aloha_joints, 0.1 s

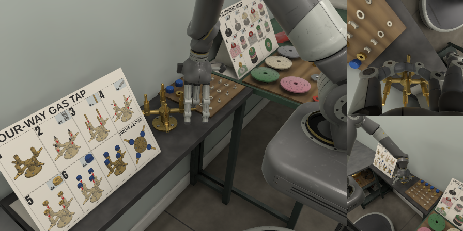R joints -20 37 -41 120 -118 -45 0, 527 -92 80, 8 8 -99, -71 71 0, 0, tips 0 -11 157, 30 108 169, 0 6 159, -30 109 169. Torso joints 754. Base. Camera 8 666 727, 49 -62 -61, -79 -62 0
[-0.356, 0.654, -0.712, 2.089, -2.053, -0.780, 0.007, 0.00, 0.000, -0.011, 0.157, 0.030, 0.108, 0.169, 0.000, 0.006, 0.159, -0.030, 0.109, 0.169, 0.754, 0.000, 0.000, 0.000]

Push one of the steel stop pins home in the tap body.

[-0.358, 0.655, -0.713, 2.086, -2.054, -0.782, 0.012, 0.00, 0.000, -0.004, 0.153, 0.030, 0.100, 0.174, 0.000, -0.006, 0.152, -0.030, 0.106, 0.172, 0.754, 0.000, 0.000, 0.000]
